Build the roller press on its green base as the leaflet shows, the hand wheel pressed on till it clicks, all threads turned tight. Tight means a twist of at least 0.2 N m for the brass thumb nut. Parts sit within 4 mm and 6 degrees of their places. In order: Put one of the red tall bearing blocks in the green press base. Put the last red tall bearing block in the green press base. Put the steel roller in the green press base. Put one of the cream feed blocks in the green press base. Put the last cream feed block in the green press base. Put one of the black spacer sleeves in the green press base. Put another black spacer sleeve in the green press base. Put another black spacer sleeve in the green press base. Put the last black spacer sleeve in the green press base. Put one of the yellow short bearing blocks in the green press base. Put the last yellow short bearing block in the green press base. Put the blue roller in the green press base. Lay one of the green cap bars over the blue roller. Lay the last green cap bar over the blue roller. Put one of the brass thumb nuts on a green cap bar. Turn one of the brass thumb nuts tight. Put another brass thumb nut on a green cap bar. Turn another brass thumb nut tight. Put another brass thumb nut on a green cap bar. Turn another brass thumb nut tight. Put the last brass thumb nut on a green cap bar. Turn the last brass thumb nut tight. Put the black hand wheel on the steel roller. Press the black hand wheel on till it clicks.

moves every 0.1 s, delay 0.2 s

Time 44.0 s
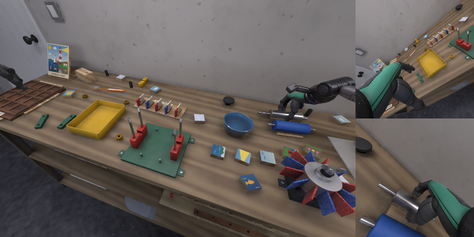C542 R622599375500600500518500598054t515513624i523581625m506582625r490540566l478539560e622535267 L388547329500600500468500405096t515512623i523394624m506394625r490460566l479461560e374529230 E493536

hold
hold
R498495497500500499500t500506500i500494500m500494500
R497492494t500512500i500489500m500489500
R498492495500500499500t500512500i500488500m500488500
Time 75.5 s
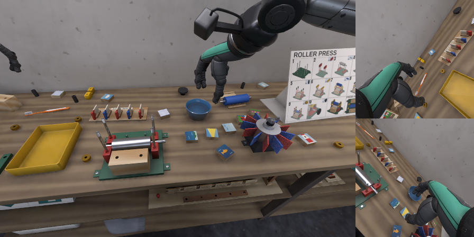C542 R526546336500600500461500592059t515510624i523584625m506584626r490541566l479539559e612515279 L373542352487599503476500403067t515494624i524412625m506412625r490460566l478461560e381529254 E493536

R557493522500492500500e513508479
R544495517500493499500e508505487
R529497511500496499500
R514498505500498499500
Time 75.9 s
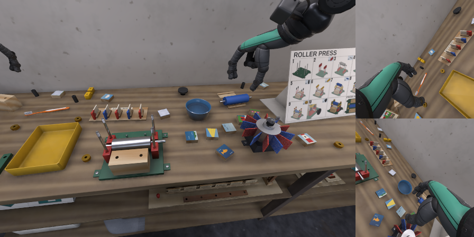C542 R551543345499600500451500587059t515510624i523584625m506584626r490541566l479539559e621519267 L373542352487599503476500403067t515494624i524412625m506412625r490460566l478461560e381529254 E493536

hold
hold
hold
R500500500
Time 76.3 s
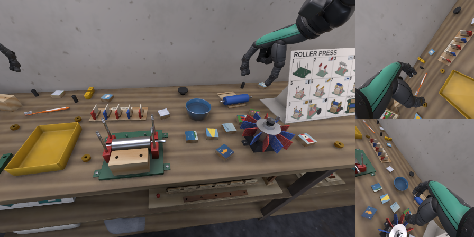C542 R559542348500600500448500585059t515510624i523584625m506584626r490541566l479539559e622520265 L373542352487599503476500403067t515494624i524412625m506412625r490460566l478461560e381529254 E493536

hold
B501503500
B504511500
B507524500
R496499501500500500500 B511537500
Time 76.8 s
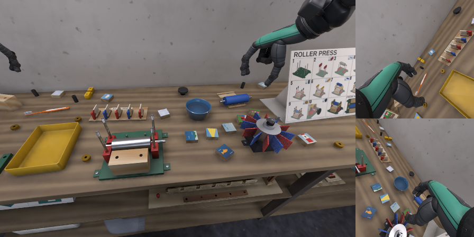C542 R559542348500600500448500585059t515510624i523584625m506584626r490541566l479539559e622520266 L373542352487599503476500403067t515494624i524412625m506412625r490460566l478461560e381529254 E493536

B515547500
B518555500
B520561500
R500500500 B520564500
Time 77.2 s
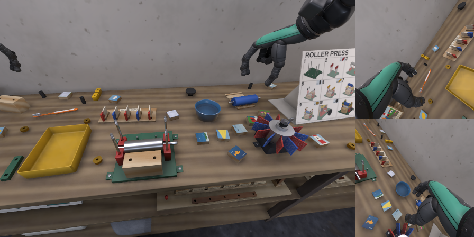C542 R559542348499600500448500585059t515510624i523584625m506584626r490541566l479539559e621520266 L373541352487599503476500403067t515494624i524412625m506412625r490460566l478461560e381529254 E493536

B520563499
B519560499
B518555500
B515547501
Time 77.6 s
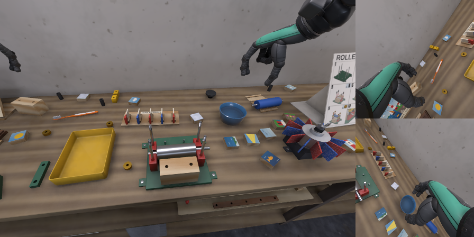C542 R559542348500600500448500585059t515510624i523584625m506584626r490541566l479539559e619520266 L373542352487599503476500403067t515494624i524412625m506412625r490460566l478461560e378529254 E493536

B512537500
B508525500
B504512500
hold
